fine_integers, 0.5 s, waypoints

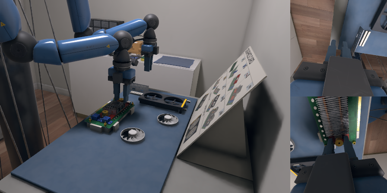R 391 81 912, 0 -1 -100, -100 -4 0, 29. L 390 367 967, 0 0 -100, 0 -100 0, 17. Base. Camera 738 -577 1253, -32 86 -41, 93 37 6
39056,8139,91246,22680,-21709,94,2868,39023,36665,96682,31408,78,65,1704,0,0,0

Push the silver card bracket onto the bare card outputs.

38912,7448,93039,23163,-21588,31,2868,38415,33789,95309,31406,78,63,1704,-27,14,-2
